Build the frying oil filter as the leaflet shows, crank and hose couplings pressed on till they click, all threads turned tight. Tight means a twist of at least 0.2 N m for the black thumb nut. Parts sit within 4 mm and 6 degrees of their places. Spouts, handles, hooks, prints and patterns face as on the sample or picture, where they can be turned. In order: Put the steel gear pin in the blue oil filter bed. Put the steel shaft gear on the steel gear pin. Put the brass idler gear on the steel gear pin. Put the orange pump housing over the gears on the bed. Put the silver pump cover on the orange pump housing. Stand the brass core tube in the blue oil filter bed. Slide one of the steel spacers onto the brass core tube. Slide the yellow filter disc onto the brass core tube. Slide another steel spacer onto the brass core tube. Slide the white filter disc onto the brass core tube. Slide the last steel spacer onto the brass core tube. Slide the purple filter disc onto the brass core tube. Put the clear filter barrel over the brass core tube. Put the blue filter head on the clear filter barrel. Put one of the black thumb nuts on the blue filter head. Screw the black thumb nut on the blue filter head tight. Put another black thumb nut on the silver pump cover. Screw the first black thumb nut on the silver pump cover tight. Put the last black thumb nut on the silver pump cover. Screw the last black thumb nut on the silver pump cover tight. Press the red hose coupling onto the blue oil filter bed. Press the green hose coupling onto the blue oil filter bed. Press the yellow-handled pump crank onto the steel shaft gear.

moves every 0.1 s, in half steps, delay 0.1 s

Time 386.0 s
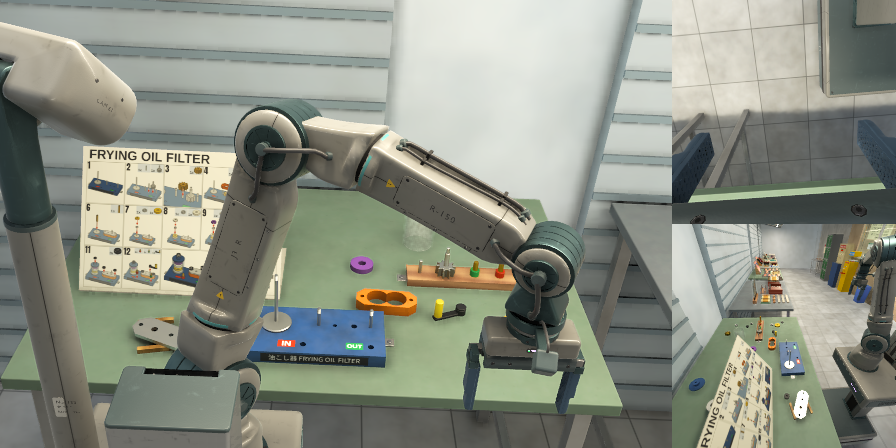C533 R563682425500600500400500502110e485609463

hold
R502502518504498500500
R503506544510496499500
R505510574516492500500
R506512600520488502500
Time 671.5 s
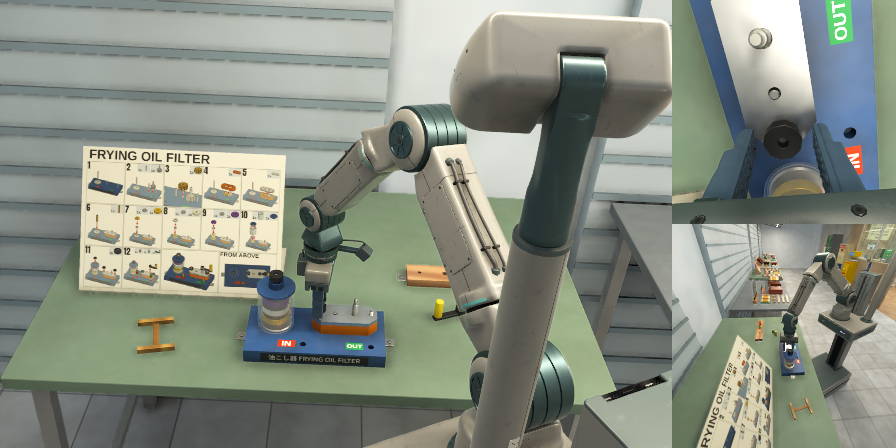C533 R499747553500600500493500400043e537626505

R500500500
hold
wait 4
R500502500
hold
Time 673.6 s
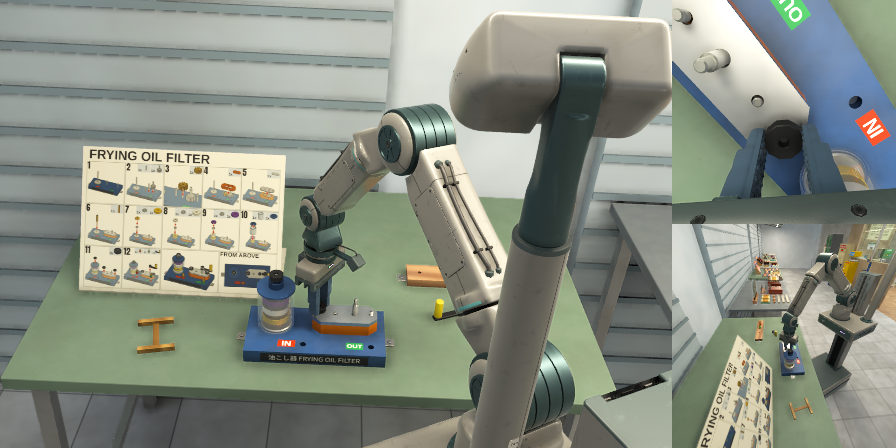C533 R499747553500600499441499419027e533626503

hold
R500500500500500500516
hold
hold
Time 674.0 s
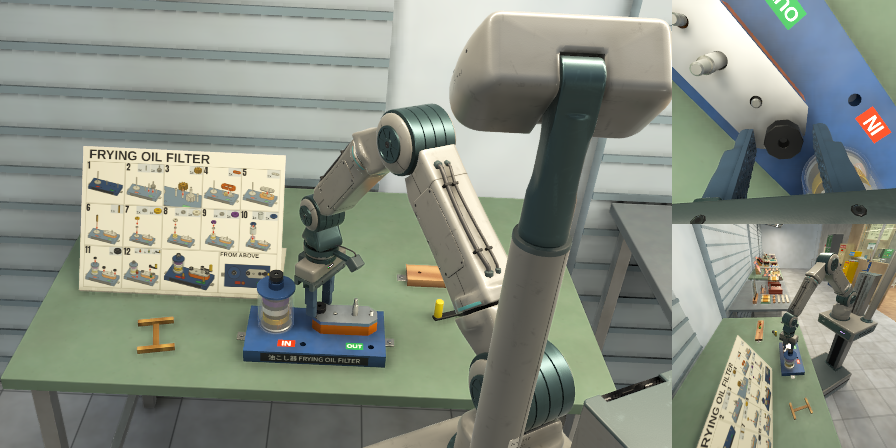C533 R499748553499600499441499419043e533626503

hold
R502498500502494500500
R502500500500464500500
R500500500500434500500
R500500502500420500500
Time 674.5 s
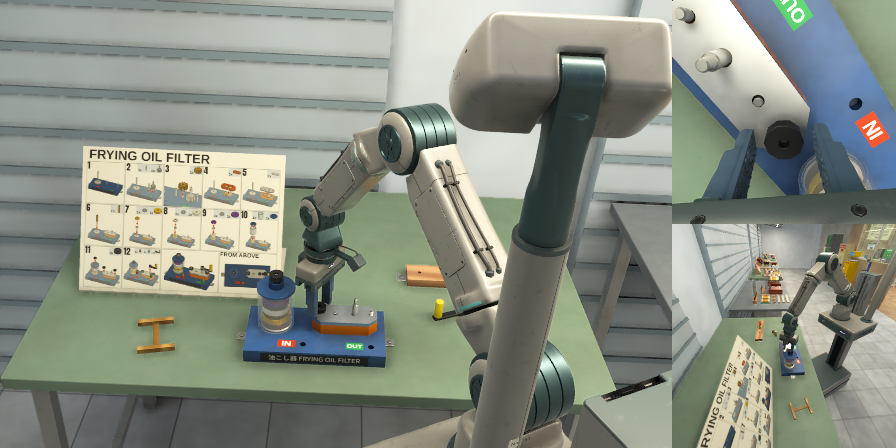C533 R499748553500600500457500410043e535626504

R500500500500422500500
R500500500500452500500
R500500500500484500500
hold
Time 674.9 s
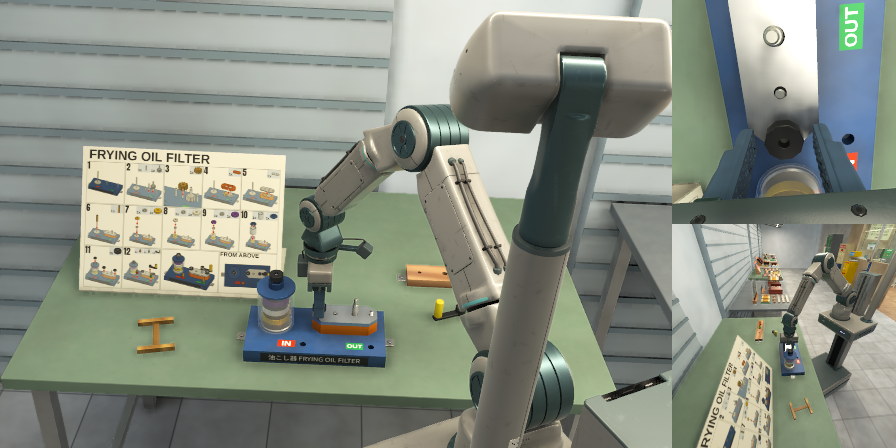C533 R499747553500600500500500400043e538627506

hold
R502500500500500500477
hold
hold
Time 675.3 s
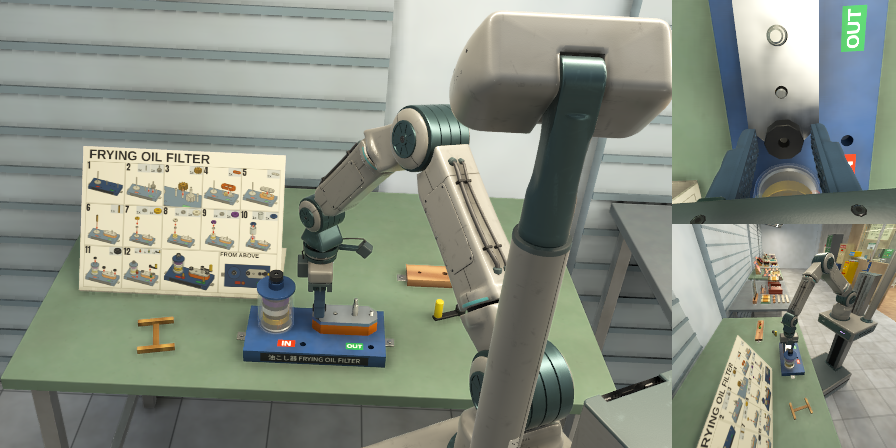C533 R499747553500600500501500400027e539627506

hold
R500500500500506500492
R500500500500536500500
R500500500500566500500
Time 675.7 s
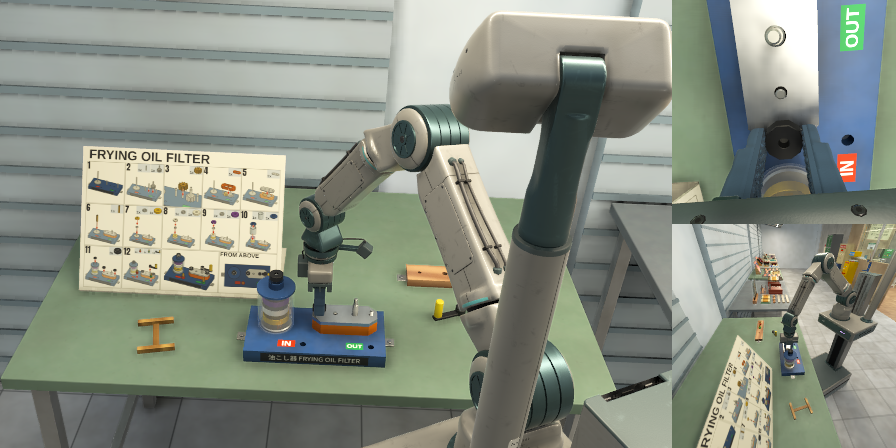C533 R499747553500600500495500400027e538627506

R500500500500580500500
R500500500500578500500
R500500500500548500500
R500500500500516500500
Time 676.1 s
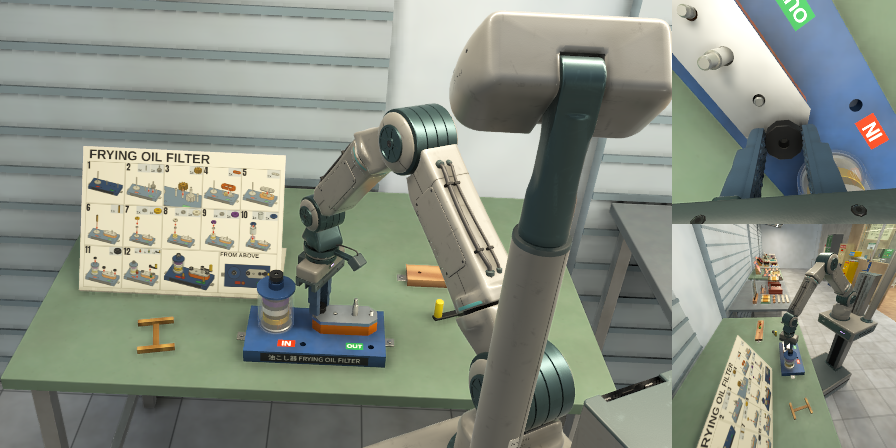C533 R499748553500600500442500419027e533626503

hold
hold
R500500500500500500516
hold
hold
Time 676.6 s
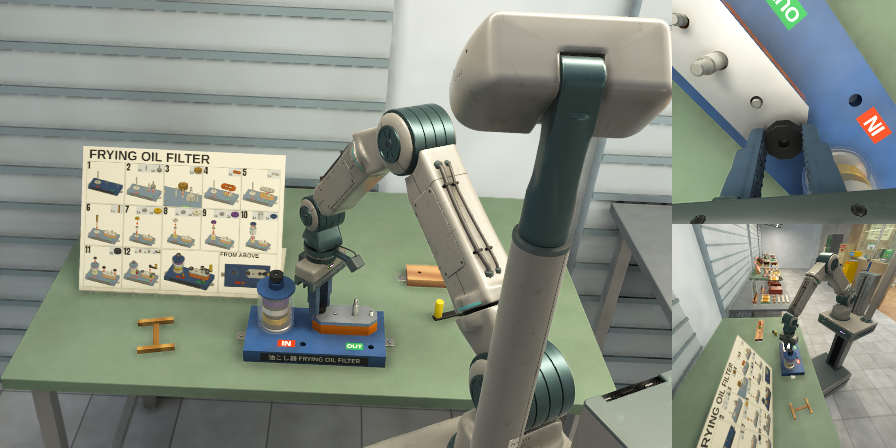C533 R499748553500600500441499419043e533626503

hold
R500500500500480500500
R500500500500448500500
R502500500500426500500
